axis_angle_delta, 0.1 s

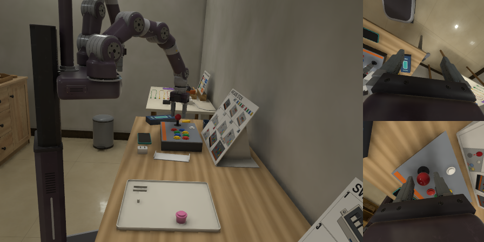R 488 41 971, 0 0 -100, 73 -68 0, 51. L 235 373 1169, 0 0 -100, 0 100 0, 94. Base. Camera -138 -1321 1380, 41 87 -28, 91 -41 7

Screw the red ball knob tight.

right position: -0.2 0.0 2.9; rotation: -0.51 0.86 -0.09 0.1
left position: 0.0 0.0 0.0
base: 0.0 0.0 0.0
